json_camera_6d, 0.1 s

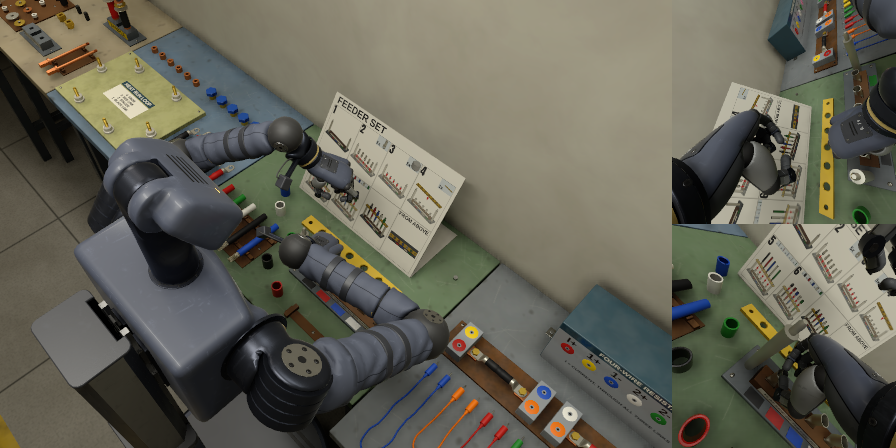R -41 95 1380, 0 60 80, 52 -69 51, 1, tips 18 35 106, 18 57 107, 6 44 65, -10 43 57, -22 42 52. L -1 -57 1306, 2 50 86, -98 -16 12, 9, tips 17 -30 106, 18 -64 108, 6 -43 74, -10 -40 66, -22 -39 59. Base. Camera 2027, 0 -60 -80
{"right": {"position": [-0.041, 0.095, 1.380], "rotation": [-0.856, -0.412, 0.313, 0.517, -0.686, 0.511], "gripper": 0.001, "thumb": [0.018, 0.035, 0.106], "index": [0.018, 0.057, 0.107], "middle": [0.006, 0.044, 0.065], "ring": [-0.010, 0.043, 0.057], "little": [-0.022, 0.042, 0.052]}, "left": {"position": [-0.001, -0.057, 1.306], "rotation": [-0.197, 0.849, -0.490, -0.980, -0.160, 0.117], "gripper": 0.009, "thumb": [0.017, -0.030, 0.106], "index": [0.018, -0.064, 0.108], "middle": [0.006, -0.043, 0.074], "ring": [-0.010, -0.040, 0.066], "little": [-0.022, -0.039, 0.059]}, "base": [0.000, 0.000, 0.000]}

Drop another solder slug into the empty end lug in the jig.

{"right": {"position": [-0.040, 0.095, 1.379], "rotation": [-0.857, -0.410, 0.312, 0.516, -0.687, 0.512], "gripper": 0.000, "thumb": [0.018, 0.036, 0.106], "index": [0.018, 0.056, 0.107], "middle": [0.006, 0.044, 0.065], "ring": [-0.010, 0.042, 0.057], "little": [-0.022, 0.042, 0.052]}, "left": {"position": [-0.001, -0.057, 1.306], "rotation": [-0.197, 0.849, -0.490, -0.980, -0.160, 0.117], "gripper": 0.010, "thumb": [0.017, -0.030, 0.106], "index": [0.018, -0.065, 0.107], "middle": [0.006, -0.044, 0.074], "ring": [-0.010, -0.040, 0.066], "little": [-0.021, -0.039, 0.059]}, "base": [0.000, 0.000, 0.000]}
